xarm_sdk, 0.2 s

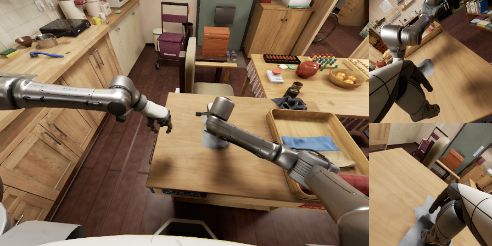R 645 -90 33, 0 0 -100, 100 0 0, 24, tips 14 23 134, 16 79 135, 7 47 80, -11 44 71. L 500 128 122, 0 0 -100, -7 100 0, 18, tips 15 -27 134, 16 -75 136, 7 -46 80, -11 -44 71. Base. Camera 132 6 637, 63 4 -78, 7 -100 0
right.set_servo_cartesian([645.4, -90.4, 33.0, 180.0, -0.1, 90.2])
right.set_gripper_position(197)
right.move_thumb(14.0, 22.8, 134.0)
right.move_index(16.4, 79.3, 135.3)
right.move_middle(6.5, 46.9, 80.3)
right.move_ring(-11.0, 43.5, 71.4)
left.set_servo_cartesian([500.2, 127.6, 122.5, -179.8, -0.1, -175.9])
left.set_gripper_position(148)
left.move_thumb(14.6, -26.7, 134.2)
left.move_index(16.2, -75.4, 135.6)
left.move_middle(7.1, -46.5, 79.8)
left.move_ring(-10.7, -43.8, 71.1)
base.move(0.0, 0.0, 0.0)

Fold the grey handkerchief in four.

right.set_servo_cartesian([648.4, -89.6, 48.6, 179.7, -0.4, 90.1])
right.set_gripper_position(195)
right.move_thumb(13.9, 22.9, 134.0)
right.move_index(16.4, 78.7, 135.2)
right.move_middle(6.2, 47.2, 80.6)
right.move_ring(-11.0, 43.9, 71.7)
left.set_servo_cartesian([500.1, 127.7, 122.5, -179.8, -0.1, -175.9])
left.set_gripper_position(145)
left.move_thumb(14.8, -26.8, 134.2)
left.move_index(16.1, -75.4, 135.7)
left.move_middle(7.0, -46.7, 79.7)
left.move_ring(-10.7, -43.6, 70.9)
base.move(0.0, -0.1, 0.0)
